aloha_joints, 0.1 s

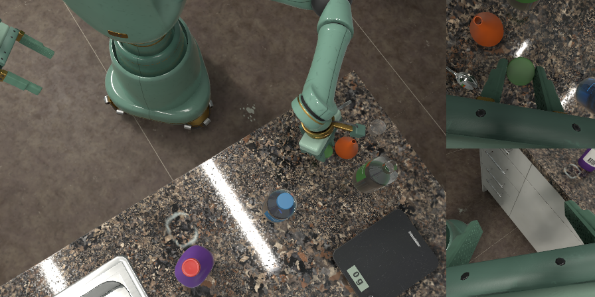R joints 78 44 -44 129 -105 84 -58, 398 -47 215, 9 79 -60, 88 22 42, 110. L joints 129 94 -109 100 -150 115 36, 404 627 99, 13 35 -93, 95 -32 1, 35. Torso joints 279. Camera 702 436 1125, -23 -5 -97, -22 98 0
[2.243, 1.638, -1.896, 1.737, -2.610, 2.013, 0.633, 0.32, 1.365, 0.764, -0.764, 2.247, -1.829, 1.460, -1.014, 1.00, 0.279]

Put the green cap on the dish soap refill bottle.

[2.252, 1.486, -1.831, 1.478, -2.720, 2.204, 0.609, 0.01, 1.366, 0.764, -0.764, 2.246, -1.828, 1.461, -1.015, 1.00, 0.279]
